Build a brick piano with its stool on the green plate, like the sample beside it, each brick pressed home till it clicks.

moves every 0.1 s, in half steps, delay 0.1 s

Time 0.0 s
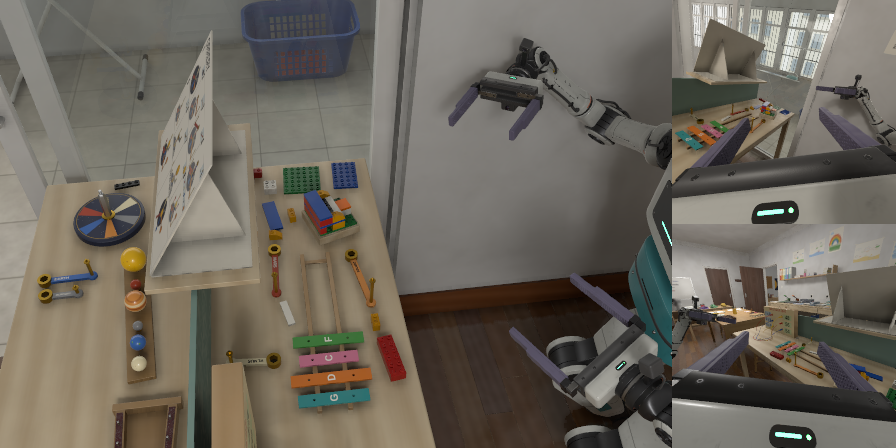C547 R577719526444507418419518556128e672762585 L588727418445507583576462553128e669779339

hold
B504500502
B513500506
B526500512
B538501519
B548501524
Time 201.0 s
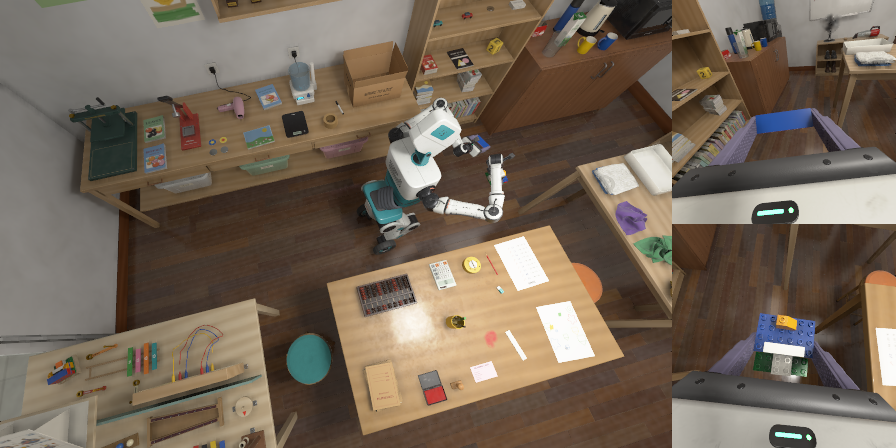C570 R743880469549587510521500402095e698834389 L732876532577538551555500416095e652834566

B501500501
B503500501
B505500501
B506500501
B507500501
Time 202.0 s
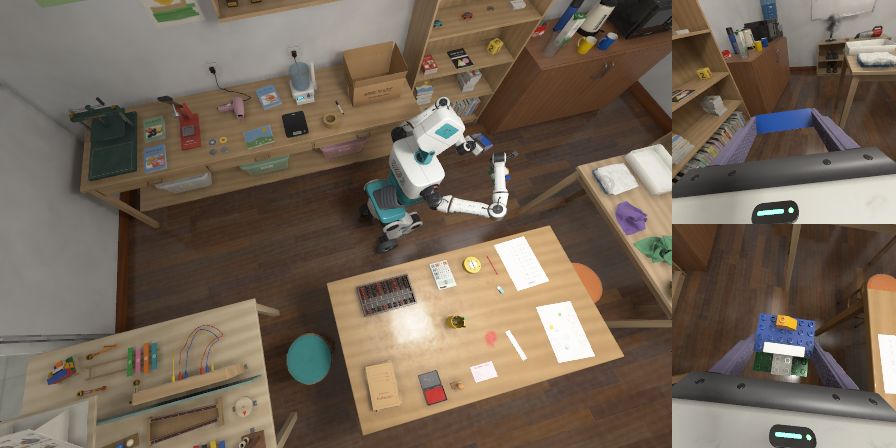C570 R749880472549587511521500402095e706834392 L737876536577538551556500417095e658834569

B510500502
B510500502
B510500502
B509500501
B508500501
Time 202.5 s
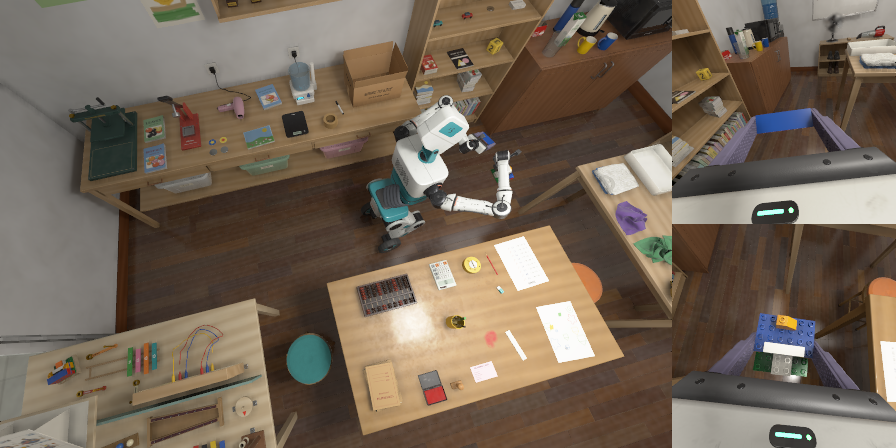C570 R754880475549587511522500402095e711834395 L742876539576538552556500417095e662834572

B507500501
B506500501
B504500501
B503500501
hold
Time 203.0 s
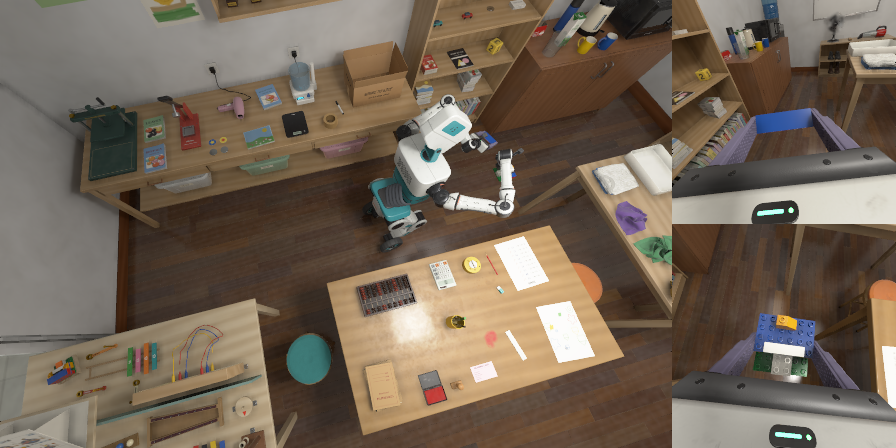C570 R757880477549587511523500403095e714834396 L745876540576538552557500418095e665834573

hold
B501500500
hold
B502500500
B503500501
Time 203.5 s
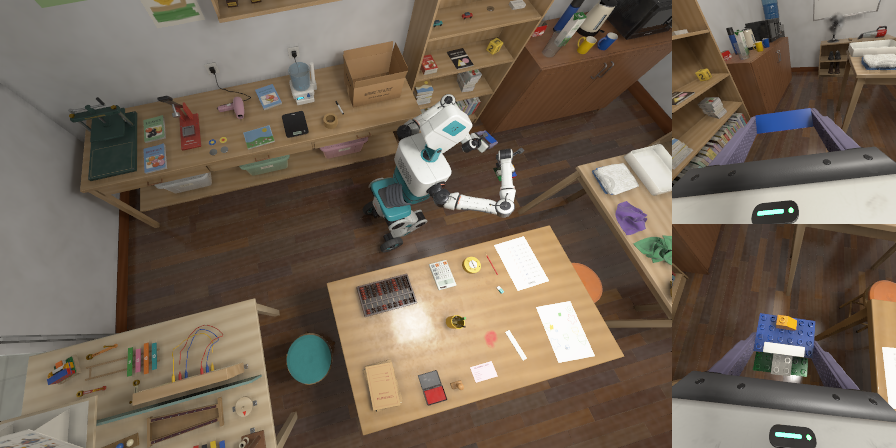C570 R758880477549587511523500403095e715834397 L745876541576538552557500418095e665834573

B504500501
B504500501
B505500500
B505500501
B506500501
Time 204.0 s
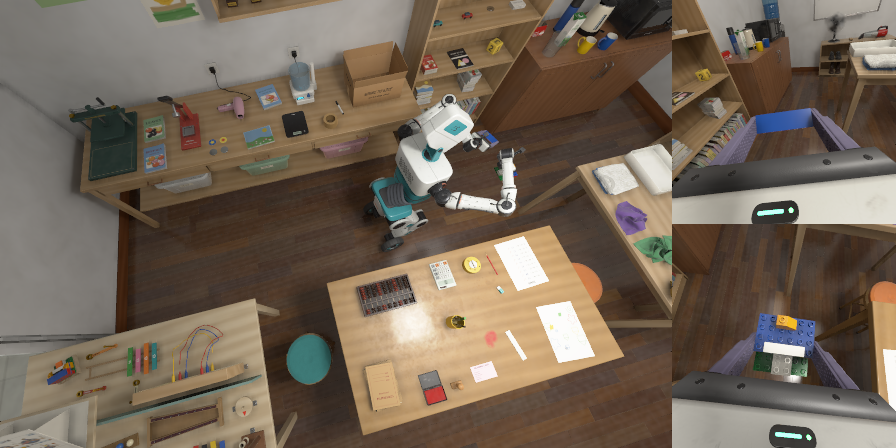C570 R760880479549587511523500403095e717834398 L747876542576538553557500418095e667834574

B507500501
B507500501
B508500502
B508500502
B509500502
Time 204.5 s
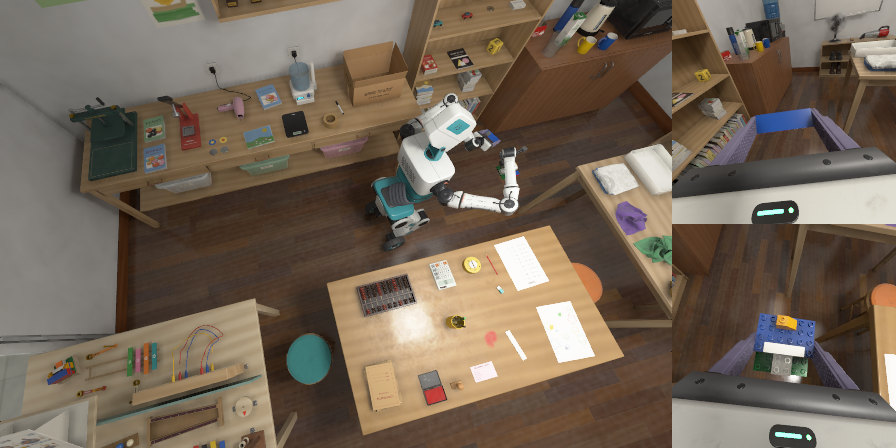C570 R764880481549587512523500403095e722834400 L750876544576538553557500418095e670834576

B510500502
B511500502
B511500502
B511500502
B511500502
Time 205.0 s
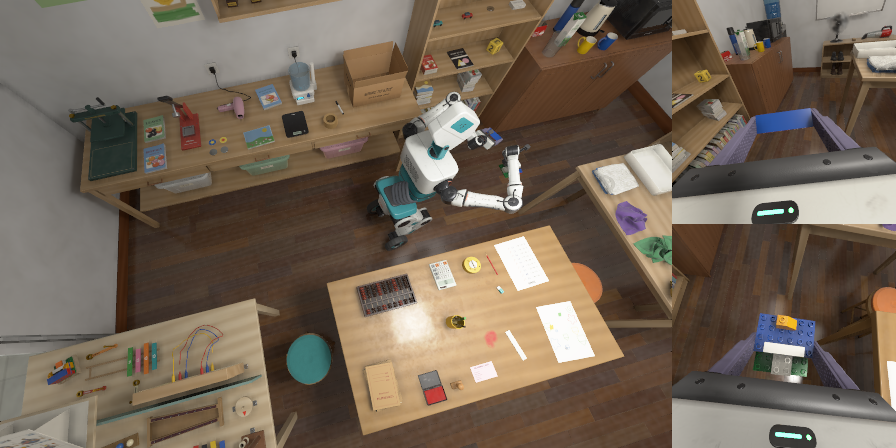C570 R768880484549587512524500403095e726834402 L755876547575538554558500418095e674834578

B512500502
B513500502
B514500502
B514501502
B514501503
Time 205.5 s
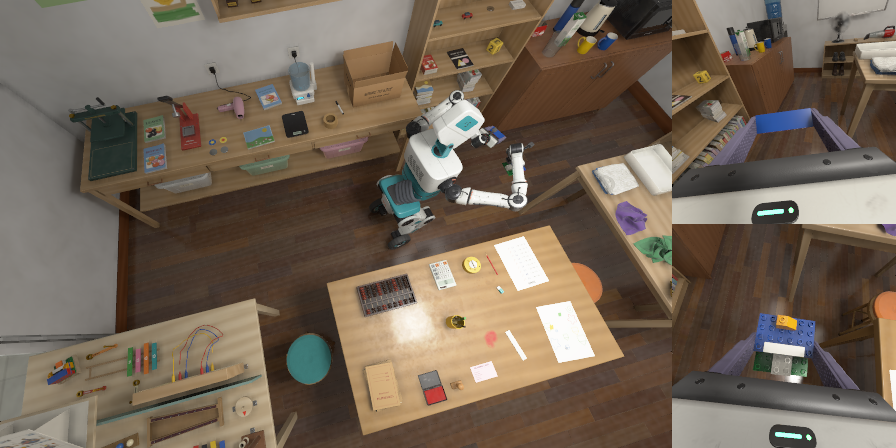C570 R775880488548587512525500403095e735834407 L761876551575538554559500419095e681834582

B514500503
B515499503
B516500503
B516500503
B516500503
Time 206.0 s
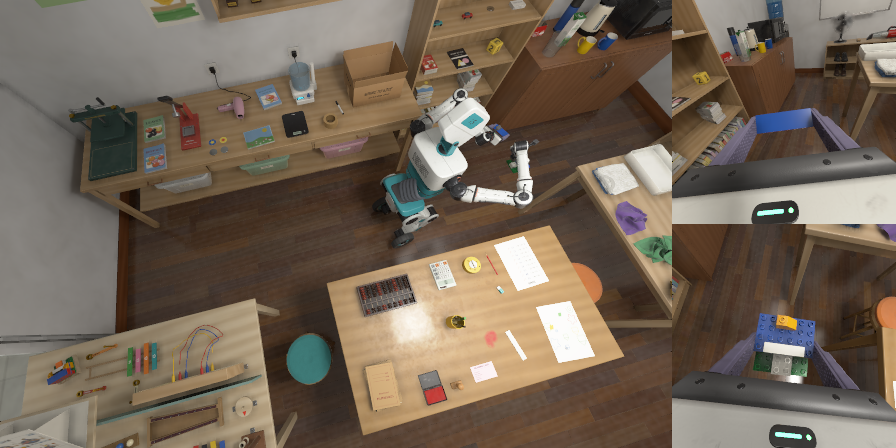C570 R783880493548587513526500403095e743834411 L768876556574538555559500420095e687834586

B516500503
B516500503
B516500503
B517500503
B517500503
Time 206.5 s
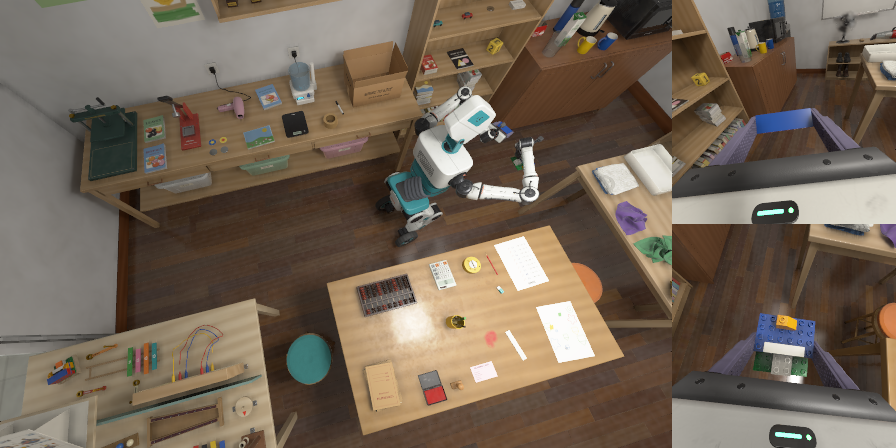C570 R791880498548587514527500404095e753834416 L775876561574538556560500420095e694834590

B518500503
B518500503
B517500503
B517500503
B518500503
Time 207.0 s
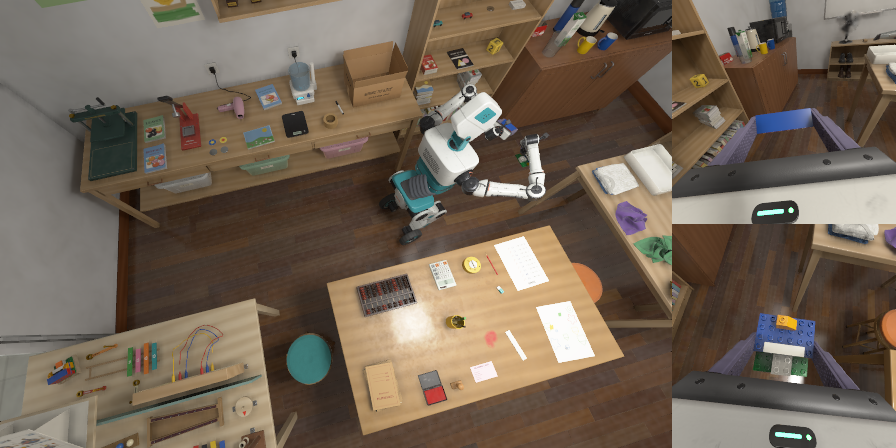C570 R799880504548587514528500404095e762834421 L783876566573538557561500421095e702834594

B518500503
B517500503
B517500503
B518500504
B518500504
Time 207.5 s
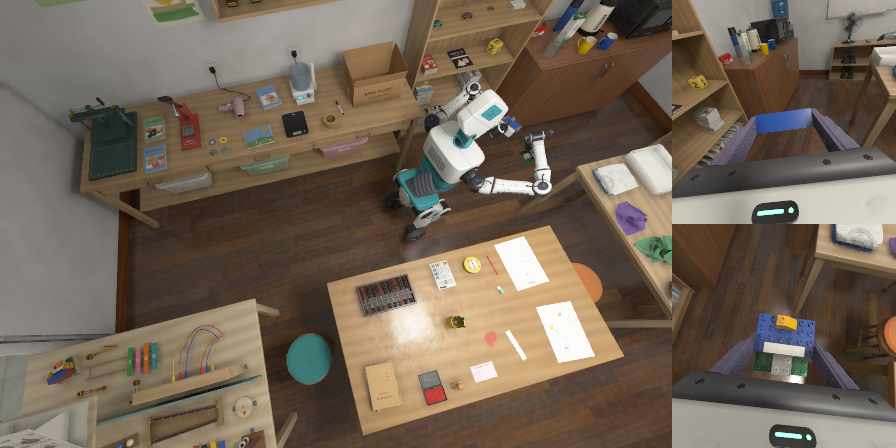C570 R808880510548587515529500404095e772834427 L791876572572538558562500422095e710834599

B517501503
B517501503
B517500503
B517499503
B517500503
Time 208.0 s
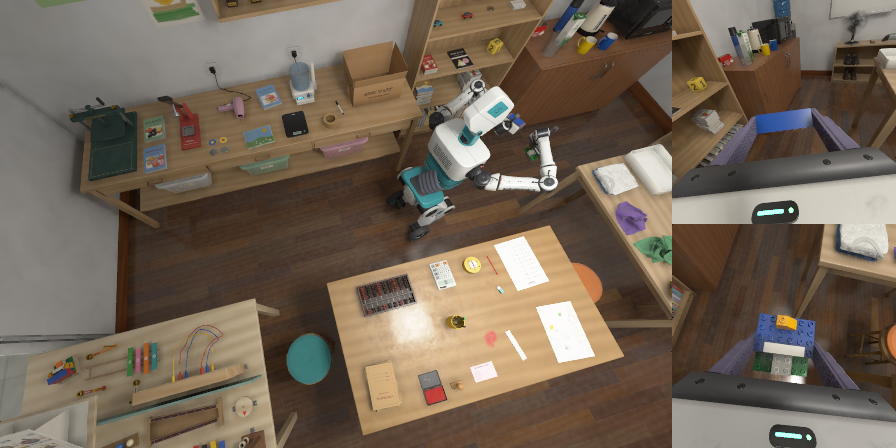C570 R817880516548587515531500405095e781834432 L799876578572538558563500423095e717834604

B516500503
B516500503
B516500503
B516500503
B515500503
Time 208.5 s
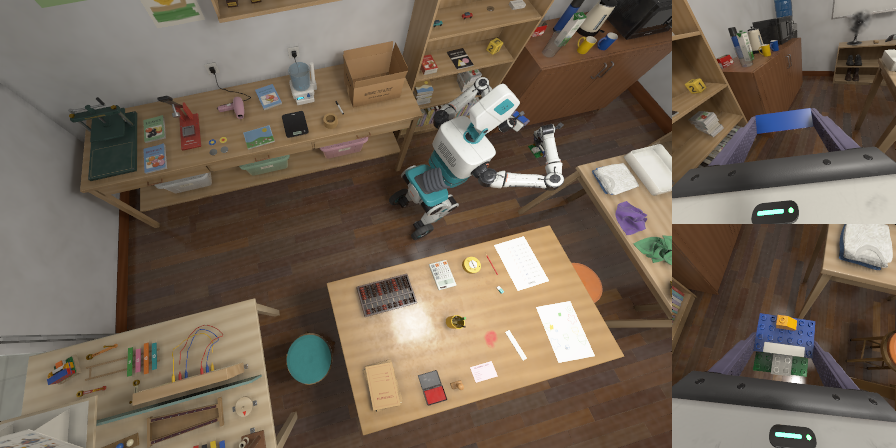C570 R824880521547587516532500405095e790834437 L806876583571538559564500423095e724834608

B515500502
B514500502
B514500503
B514500503
B513500502
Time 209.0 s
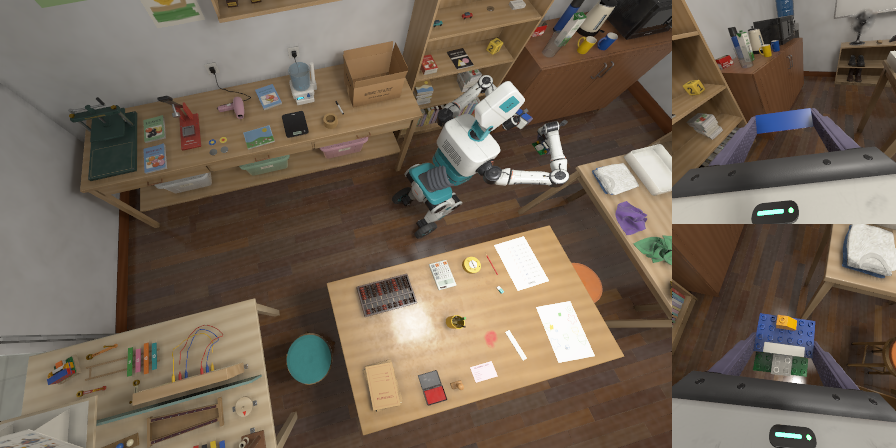C570 R831880527547587516533500405095e798834442 L812876588570538560565500424095e730834612

B512500502
B512500502
B512500502
B512500502
B511500502
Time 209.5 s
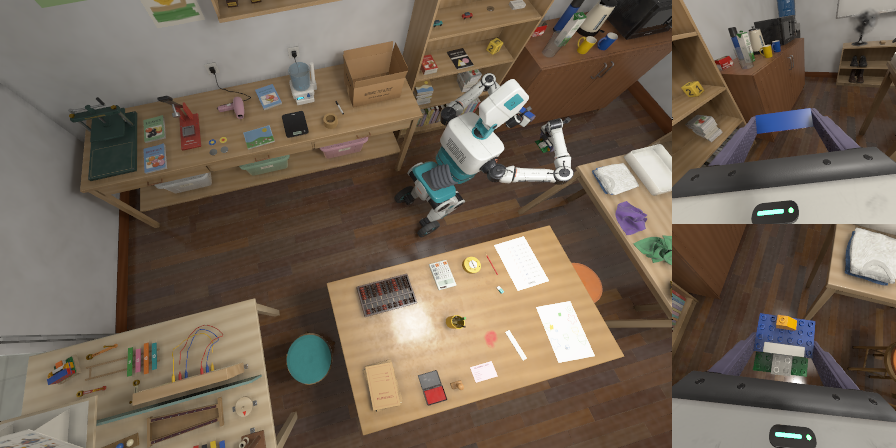C570 R837880531547587517533500406095e804834446 L817876592570538561565500424095e735834616

B510500502
B509500502
B509500502
B508500502
B508500501
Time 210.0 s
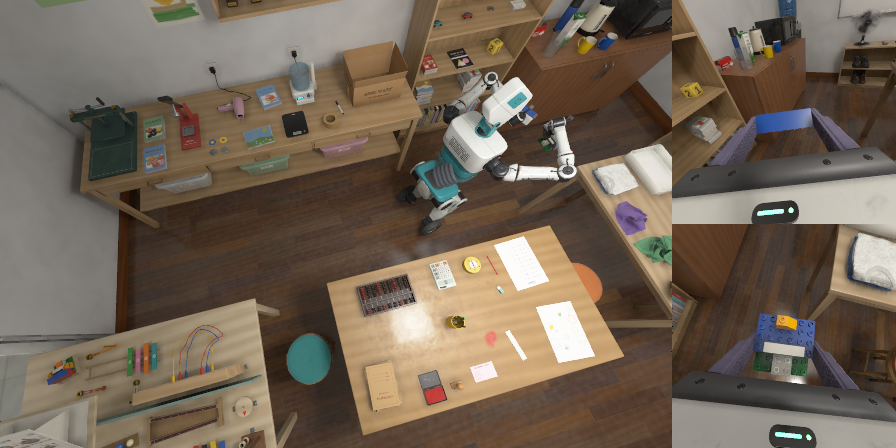C570 R842880534547587517534500406095e809834449 L822876596569538561566500425095e738834619

B507500501
B506500501
B506500501
B505500501
B504500501
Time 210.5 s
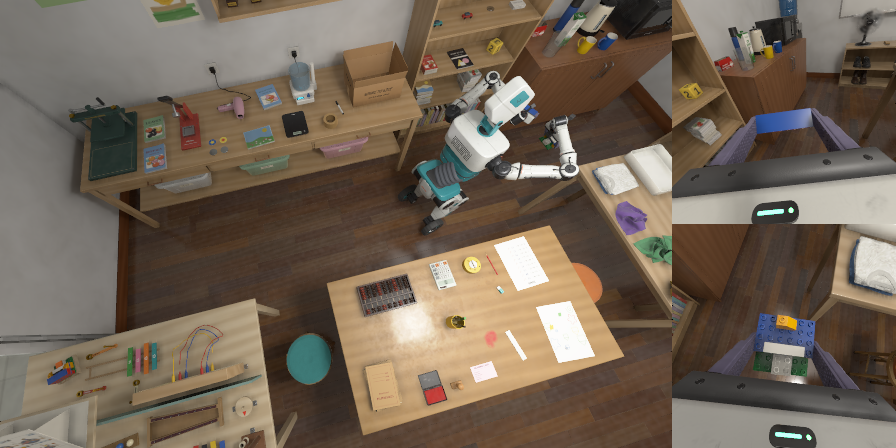C570 R845880537547587517534500406095e812834451 L824876598569538561566500425095e741834620

B504500501
B504500501
hold
B501500500
hold
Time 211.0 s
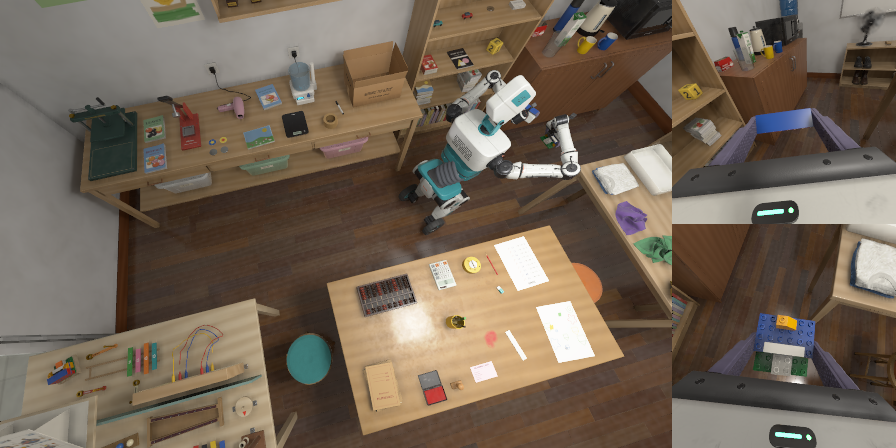C570 R846880538547587517535500406095e814834452 L826876599569538562567500425095e742834621

B502500500
B507500499
B517500498
B529500496
B541500495
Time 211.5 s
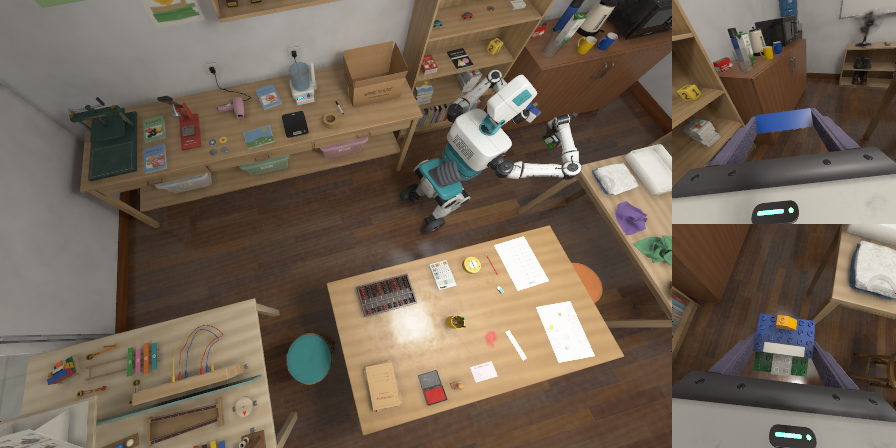C570 R850880540547586517534500406095e820834455 L830875601569538561566500425095e749834624

B550500494
B557500493
B562500493
B564500492
B563499492
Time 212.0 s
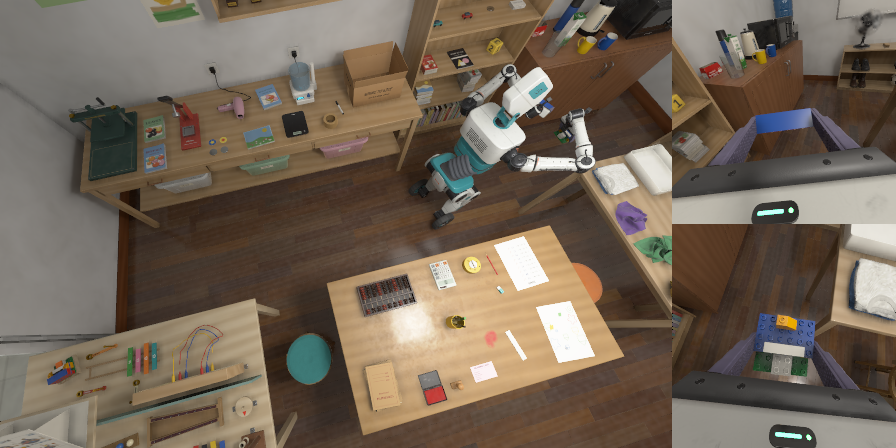C570 R878880550547587516532500405095e846834467 L859876612571538560564500423095e780834638

B560499493
B555500493
B548500494
B538500495
B527500497
